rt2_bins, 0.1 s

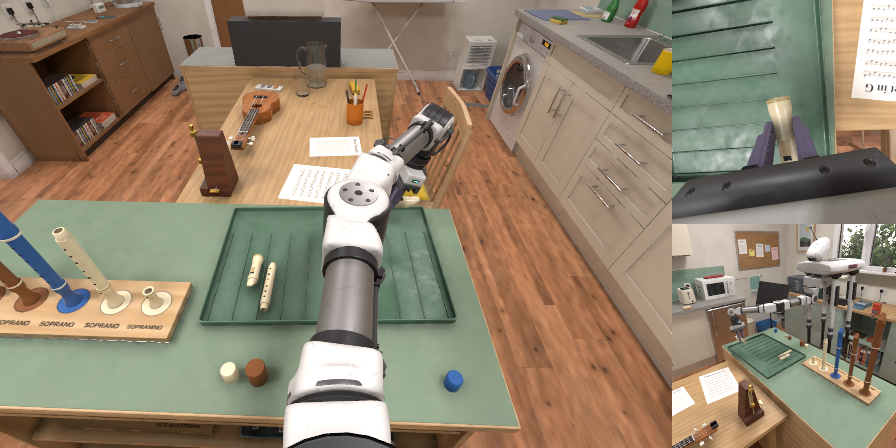R 910 -100 106, -6 34 -94, 98 18 0, 25. Base. Camera 254 3 645, 72 3 -69, 5 -100 0

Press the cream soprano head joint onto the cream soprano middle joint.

0 128 128 128 128 128 128 254 125 133 127
